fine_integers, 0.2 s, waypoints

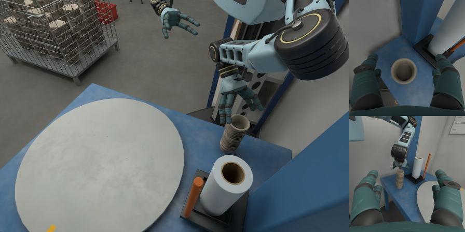R 288 -22 334, -7 100 -7, 99 8 11, 112, tips 19 -66 131, 19 66 131, -19 66 131, -19 -66 131. L 223 351 211, -5 75 -66, 100 7 1, 112, tips 19 66 131, 19 -66 131, -19 -66 131, -19 66 131. Camera 595 633 694, -25 -57 -78, -93 38 2
28813,-2170,33434,-11458,-13758,-12041,11170,1858,-6583,13116,1857,6568,13122,-1857,6568,13122,-1857,-6567,13122,22258,35096,21072,-16392,-17706,-7527,11170,1863,6578,13115,1857,-6625,13125,-1857,-6626,13121,-1857,6598,13089

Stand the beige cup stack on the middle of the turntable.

28780,-2174,33446,-11455,-13763,-12050,11170,1858,-6583,13117,1857,6567,13123,-1857,6567,13123,-1857,-6567,13123,21387,34622,20427,-16421,-17927,-7327,11170,1864,6571,13120,1857,-6541,13141,-1857,-6629,13122,-1857,6648,13066
